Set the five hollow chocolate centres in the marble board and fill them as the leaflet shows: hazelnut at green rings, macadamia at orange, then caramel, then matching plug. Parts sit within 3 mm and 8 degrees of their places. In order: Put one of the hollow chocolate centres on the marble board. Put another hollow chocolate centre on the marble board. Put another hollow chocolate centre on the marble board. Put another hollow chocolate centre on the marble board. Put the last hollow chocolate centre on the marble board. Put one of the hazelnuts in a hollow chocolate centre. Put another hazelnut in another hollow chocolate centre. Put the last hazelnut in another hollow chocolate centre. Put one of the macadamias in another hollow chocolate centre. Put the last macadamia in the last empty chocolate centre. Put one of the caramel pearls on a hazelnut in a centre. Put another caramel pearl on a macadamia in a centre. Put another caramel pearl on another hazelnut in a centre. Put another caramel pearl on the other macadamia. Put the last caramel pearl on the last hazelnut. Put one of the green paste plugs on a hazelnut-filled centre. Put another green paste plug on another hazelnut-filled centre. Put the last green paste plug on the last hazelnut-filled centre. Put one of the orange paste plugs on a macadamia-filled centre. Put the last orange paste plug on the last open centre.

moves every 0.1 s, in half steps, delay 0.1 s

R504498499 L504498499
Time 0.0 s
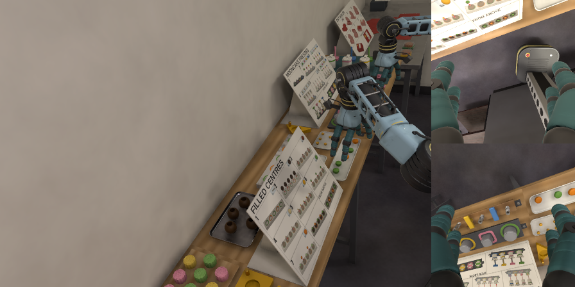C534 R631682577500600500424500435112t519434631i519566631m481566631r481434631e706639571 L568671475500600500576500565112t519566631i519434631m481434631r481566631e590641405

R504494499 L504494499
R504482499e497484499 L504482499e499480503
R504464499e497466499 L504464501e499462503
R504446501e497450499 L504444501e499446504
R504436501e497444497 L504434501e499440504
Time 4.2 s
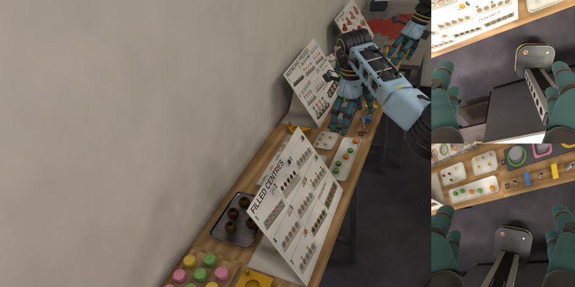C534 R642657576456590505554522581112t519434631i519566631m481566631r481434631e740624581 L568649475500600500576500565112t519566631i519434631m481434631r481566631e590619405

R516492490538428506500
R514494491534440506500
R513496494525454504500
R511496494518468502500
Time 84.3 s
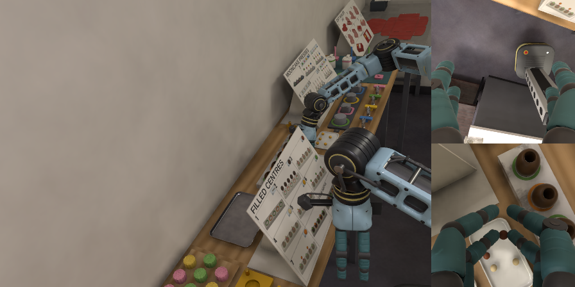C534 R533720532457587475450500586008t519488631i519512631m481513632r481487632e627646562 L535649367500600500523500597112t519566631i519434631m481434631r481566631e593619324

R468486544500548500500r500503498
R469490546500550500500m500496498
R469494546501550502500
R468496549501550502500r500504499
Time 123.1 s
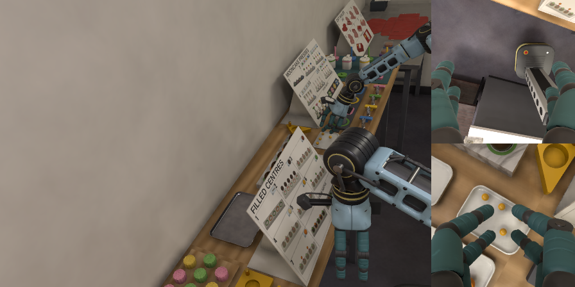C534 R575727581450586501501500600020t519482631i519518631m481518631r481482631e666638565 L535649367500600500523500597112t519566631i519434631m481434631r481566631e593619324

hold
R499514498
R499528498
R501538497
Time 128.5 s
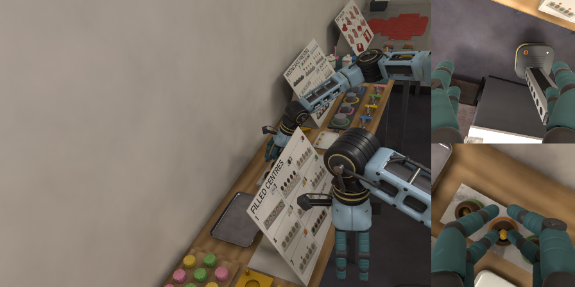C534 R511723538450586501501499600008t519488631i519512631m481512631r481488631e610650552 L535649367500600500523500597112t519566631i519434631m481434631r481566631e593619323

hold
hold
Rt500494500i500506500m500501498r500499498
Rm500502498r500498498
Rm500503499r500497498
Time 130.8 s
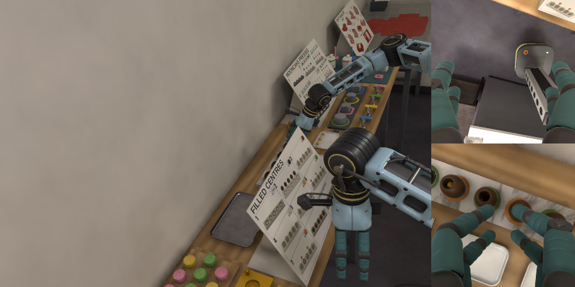C534 R540718562451587510520500598020t519482632i519518631m481518631r481482631e641644566 L535649367500600500523500597112t519566631i519434631m481434631r481566631e593619323

R606506584500522500500
R603514579500518500500
R592524573500516500500
R569538555499512498500
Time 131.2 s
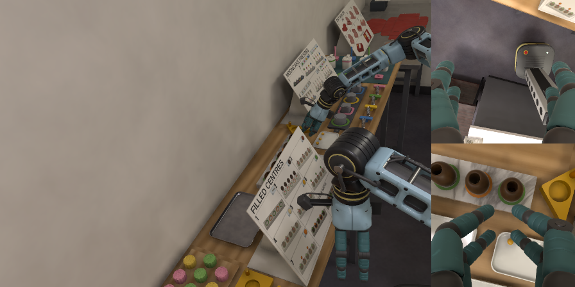C534 R557720576452586515531501595020t519482632i519518631m481518631r481482631e655641566 L535649367500600500523500597112t519566631i519434631m481434631r481566631e593619324

R543544534
R522536516
hold
hold
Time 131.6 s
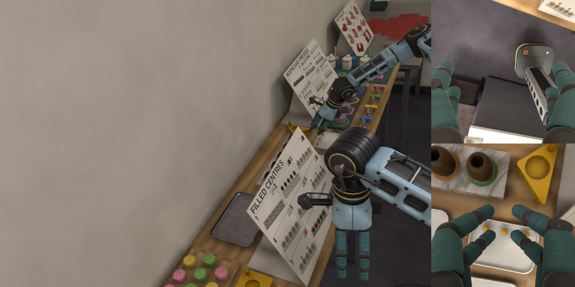C534 R564726581453587517535501594020t519482632i519518631m481518631r481482631e656641566 L535649367500600500523500597112t519566631i519434631m481434631r481566631e593619324

hold
hold
hold
R502512499
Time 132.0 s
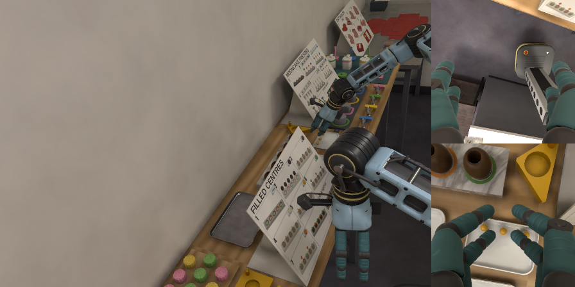C534 R564727581453587517535500594020t519482632i519518631m481518631r481482631e657641566 L535649367500600500523500597112t519566631i519434631m481434631r481566631e593619324

R502526499501500502500
R502536499
R502536499
R502532499
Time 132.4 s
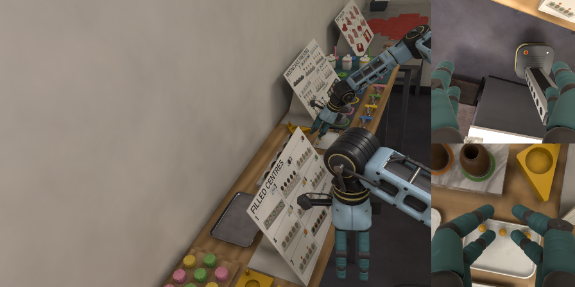C534 R564731582453587517535501594020t519482632i519518631m481518631r481482631e654643566 L535649367500600500523500597112t519566631i519434631m481434631r481566631e593619324

R502524499
R501514497
hold
R502502499
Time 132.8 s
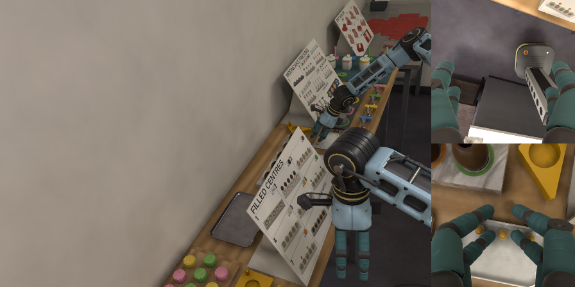C534 R564735582453587517535501594020t519482632i519518631m481518631r481482631e653644566 L535649367500600500523500597112t519566631i519434631m481434631r481566631e593619324

hold
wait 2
Rt500506500i500494500m500496501r500505500
hold
Rm500495500r500505500
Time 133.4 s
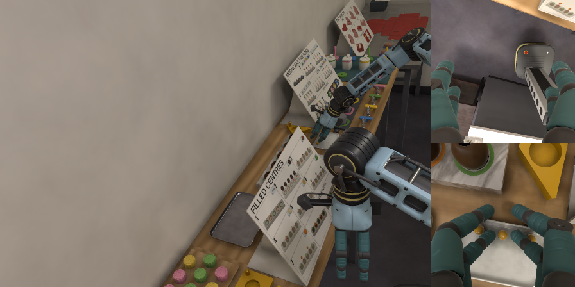C534 R564735582453587517535501594015t519485632i519516631m481516631r481484631e653644566 L535649367500600500523500597112t519566631i519434631m481434631r481566631e593619324

Rt500504498i500495498m500495498r500505498
Rt500500499i500499500m500497500r500502500
Rm500498500
Rt500499501m500498500
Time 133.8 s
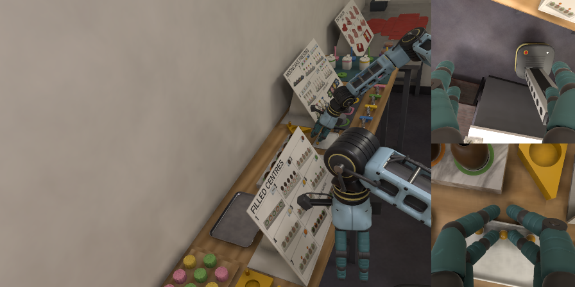C534 R564735582453587517535500594007t519489630i519511631m481513631r481487631e653644566 L535649367500600500523500597112t519566631i519434631m481434631r481566631e593619324

hold
R502500499m500497499
Rr500502499
R502496499
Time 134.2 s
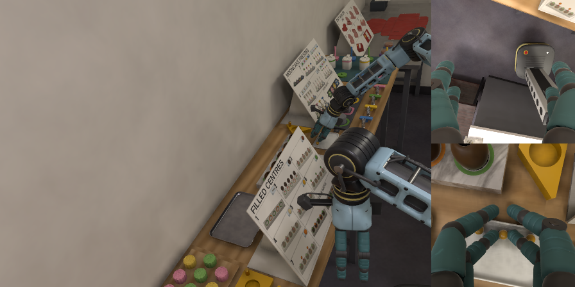C534 R564735582453587517535500594008t519488631i519512631m481513631r481487632e653644566 L535649367500600500523500597112t519566631i519434631m481434631r481566631e593619324

R502478499m500497499
R499456498r500503499
R490428491
R475412481m500496499
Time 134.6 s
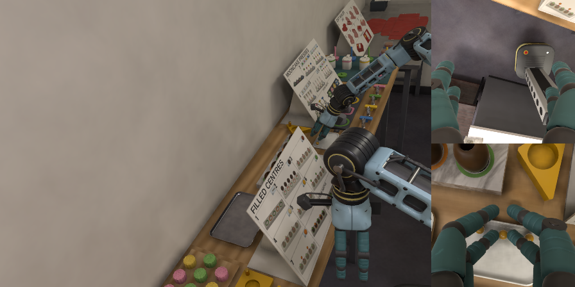C534 R564731581453587517535500594008t519488631i519512631m481513631r481487631e655642566 L535649367500600500523500597112t519566631i519434631m481434631r481566631e593619324

R446420463502500499500
R417440448
R395466434r500504499e407510500
R385482429
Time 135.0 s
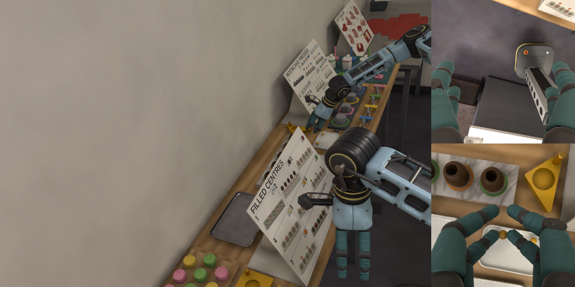C534 R555719576453587518535500594008t519488631i519512631m481512631r481487631e649642567 L536649367500600500523500597112t519566631i519434631m481434631r481566631e593619324

R382490426
R385494427
R389496428
R394498430
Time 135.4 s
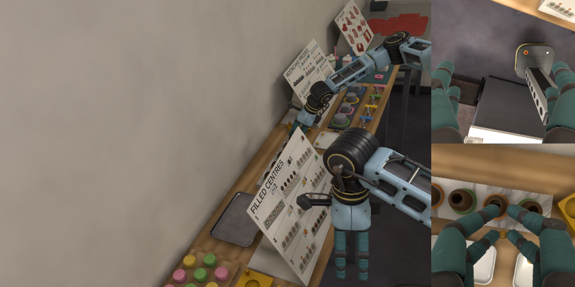C534 R535718564454587518535500594008t519488631i519512631m481513631r481487631e630645563 L535649367500600500523500597112t519566631i519434631m481434631r481566631e593619323

R410498439
R429498452m500496498r500505498
R456498470
hold
